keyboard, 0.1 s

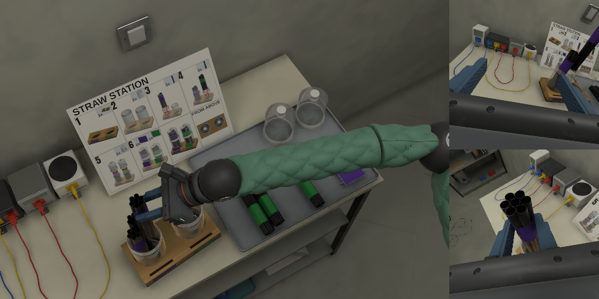R -201 1080 440, -85 53 -8, -10 0 100, 33. L -313 1162 113, -42 12 90, 90 -8 43, 110. Base. Camera 1407, -1 88 48, 100 2 0

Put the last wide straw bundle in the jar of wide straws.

R> d1 f6 x12
